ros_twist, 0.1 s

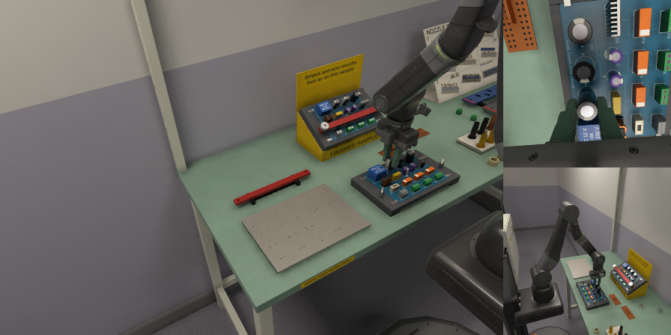R 443 -30 56, 0 0 -100, -100 1 0, 23. Base. Camera -99 684 693, 72 -33 -61, -48 -88 -8

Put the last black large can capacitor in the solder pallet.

twist: {linear: {x: -0.001, y: 0.000, z: -0.018}, angular: {x: 0.00, y: 0.00, z: 0.00}}
gripper: {position: 0.000}
cmd_vel: {linear: {x: 0.000, y: 0.000}, angular: {z: 0.00}}
